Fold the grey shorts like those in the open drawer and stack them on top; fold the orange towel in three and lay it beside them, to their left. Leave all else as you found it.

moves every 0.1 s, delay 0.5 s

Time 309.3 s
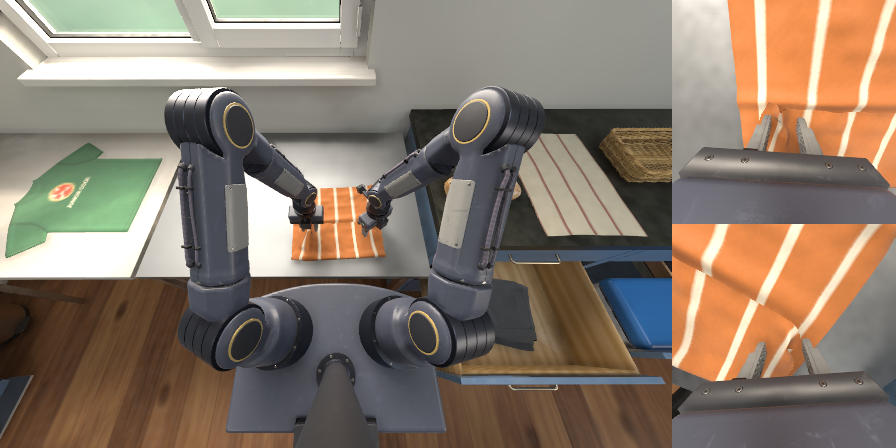C562 R534685343500600500578500562056e561555321 L478685343500600500600500500036e458554320 E500562

R502500501 L496500499
hold
R501499499
hold
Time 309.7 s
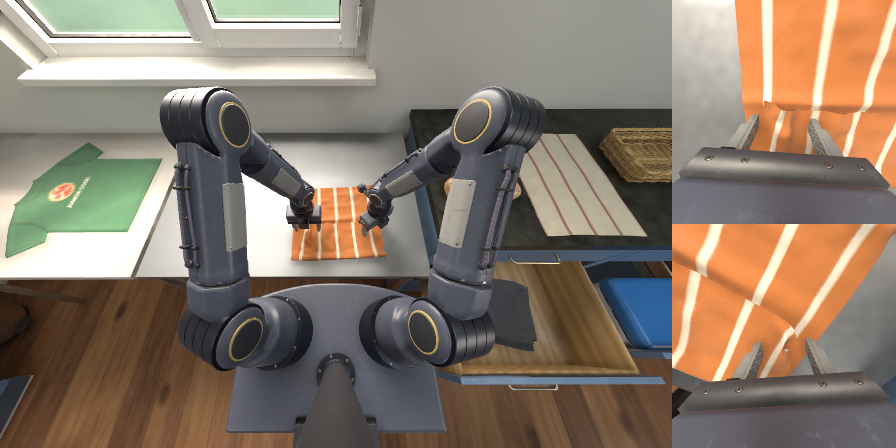C562 R535685344500600500578500562066e561556321 L476685343500600500600500500077e456554320 E500562

hold
R500491499 L500487499
R499483499500500500490 L500476500500500500493
R497485498 L499475502501499500494
R495494496500500500480 L498482506500499500488
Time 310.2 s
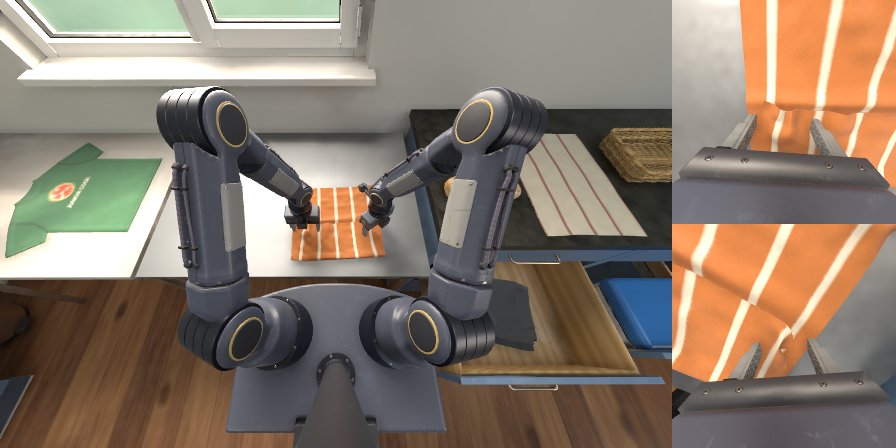C562 R536685344500600500578500562066e562556322 L475685343500600500600500500077e455554320 E500562

R493498494 L497487512500498500500
R492499494500500500470 L497489516500498500489
R492499494 L497490519
R494500495 L497492522500499500487
